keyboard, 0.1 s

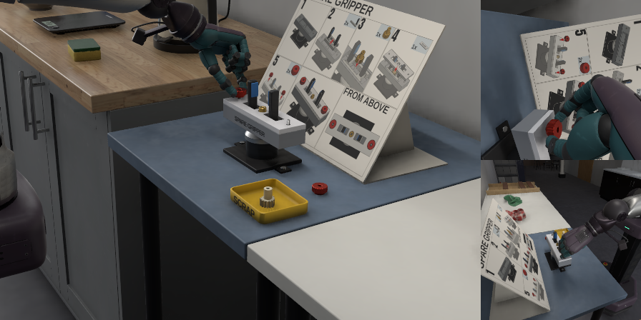R -2 464 1461, 46 84 -29, 55 -1 83, 11, tips 15 27 124, 15 62 126, 7 45 63, -10 43 55, -22 42 50. Base. Camera 577, 0 39 92, 100 -1 0

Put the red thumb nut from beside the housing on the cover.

> thumb 1 -2 0 index 0 3 0
